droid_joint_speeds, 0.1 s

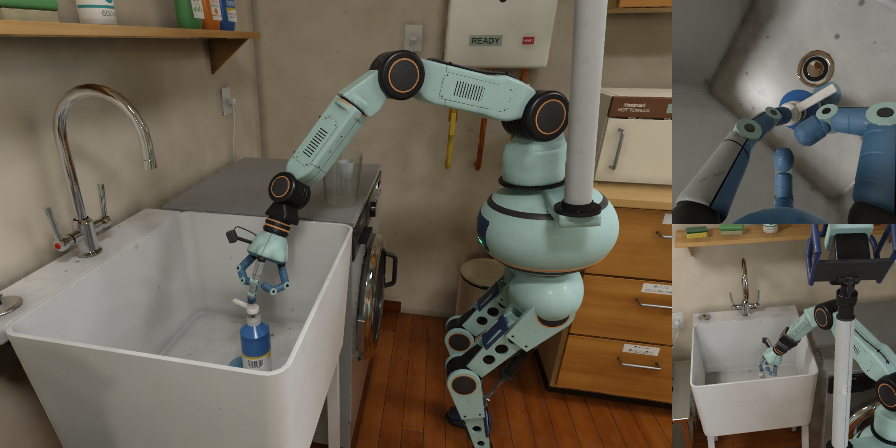R joints -26 62 72 53 21 65, 578 396 765, 23 49 -84, 10 -87 -48, 10, tips 0 1 147, 17 10 109, -16 9 108. Torso joints 277. Camera 217 1165 1290, 20 -90 -39, -98 -21 0

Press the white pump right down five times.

[0.01, 0.22, -0.16, 0.13, -0.03, -0.15, 0.93, 0.000, 0.000, 0.000, 0.000, 0.000, 0.000, 0.000, 0.000, 0.000, 0.000]
